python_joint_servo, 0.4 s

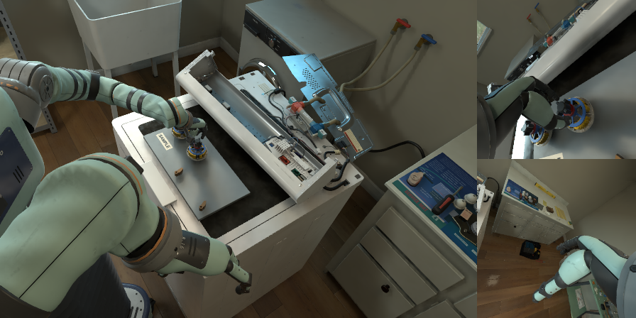R joints 119 67 -80 100 -117 100 -152, 468 -160 529, 0 0 -100, 100 0 0, 81, tips 13 -10 103, 18 89 104, 3 90 105. L joints -2 52 -7 115 52 -109 111, 368 453 93, 0 -2 -100, -58 -82 2, 24, tips 13 -14 104, 13 -64 105, 5 -37 62. Torso joints 434. Base. Camera 479 -320 969, 3 63 -77, 99 9 11
right.servo_j([2.075, 1.174, -1.400, 1.737, -2.049, 1.749, -2.651])
right.gripper.move(0.081)
right.move_thumb(0.013, -0.010, 0.103)
right.move_index(0.018, 0.089, 0.104)
right.move_middle(0.003, 0.090, 0.105)
left.servo_j([-0.032, 0.913, -0.115, 2.010, 0.913, -1.896, 1.933])
left.gripper.move(0.024)
left.move_thumb(0.013, -0.014, 0.104)
left.move_index(0.013, -0.064, 0.105)
left.move_middle(0.005, -0.037, 0.062)
torso.move(0.434)
base.move(0.000, 0.000, 0.000)

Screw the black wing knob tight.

right.servo_j([2.076, 1.177, -1.399, 1.739, -2.048, 1.749, -2.651])
left.servo_j([0.213, 0.333, 0.172, 1.811, 0.804, -2.753, 2.572])
left.gripper.move(0.023)
left.move_thumb(0.014, -0.015, 0.104)
left.move_index(0.013, -0.063, 0.105)
left.move_middle(0.006, -0.037, 0.062)
